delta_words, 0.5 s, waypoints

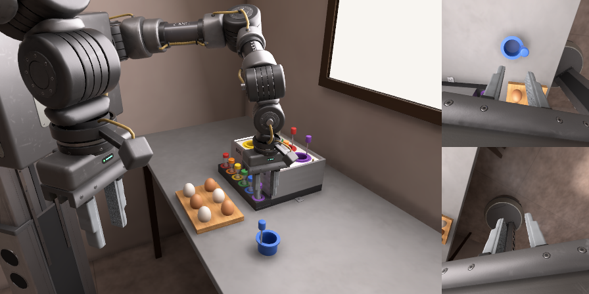R -154 274 336, 0 100 0, -39 0 -92, 33. L 107 468 705, 1 100 -2, -95 0 -31, 36. Base. Camera 1459, -1 43 90, 100 2 0

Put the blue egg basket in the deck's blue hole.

R up 1 tipaway 0 L left 7 down 26 near 27 tipaway 1 cw 7 B500500500
